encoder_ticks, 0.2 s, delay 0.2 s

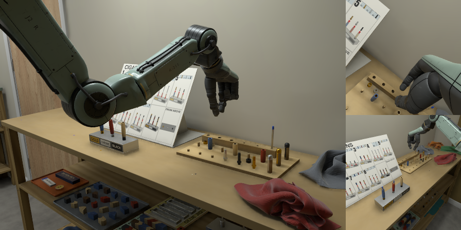R joints -9 23 93 13 -78 -16, 700 161 157, 4 4 -100, 89 45 6, 5, tips 20 38 149, 21 74 150, 8 52 90, -13 48 80. Torso joints 766. Camera 134 -702 414, 41 88 -26, 90 -43 -4
1948,2309,3112,2192,1160,1866,5,20,38,149,21,74,150,8,52,90,-13,48,80,766

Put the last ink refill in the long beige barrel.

2037,2414,2935,2247,1208,1762,5,19,38,149,21,74,150,8,52,89,-13,48,80,766
